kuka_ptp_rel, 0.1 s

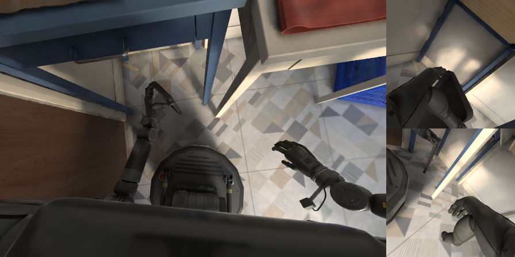R joints 3 102 -61 131 -74 -33 127, 255 -343 398, 0 0 -100, 83 56 0, 50, tips 15 14 124, 21 79 125, 4 79 125, -13 79 122, -27 82 110. L joints 5 9 -5 93 26 12 62, 514 200 350, 74 -62 -26, -64 -77 0, 96, tips 15 26 116, 21 -117 117, 4 -115 120, -12 -115 117, -29 -110 98. Torso joints 5. Base. Head 5 55. Camera 302 5 970, 7 5 -100, 7 -100 -5

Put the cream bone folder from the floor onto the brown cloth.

R: PTP_REL {A1 -0.16, A2 0.03, A3 -0.37, A4 0.03, A5 -0.47, A6 -0.42, A7 0.19}
L: PTP_REL {A1 0.62, A2 -0.69, A3 1.08, A4 -0.92, A5 0.24, A6 0.36, A7 -0.13}
